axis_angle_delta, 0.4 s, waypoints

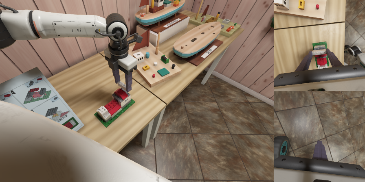R 73 -423 333, 19 -27 -94, -5 -96 26, 0. L 459 251 864, 0 1 -100, -31 -95 -1, 63. Base. Head 25 52. Camera 138 32 1305, 56 26 -79, 42 -91 0

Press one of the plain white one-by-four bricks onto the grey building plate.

right position: 0.0 0.1 0.0; rotation: 0.54 -0.59 0.60 0.9
left position: 0.1 -0.2 0.0; rotation: -0.77 -0.61 -0.17 0.3; gripper: 5.4
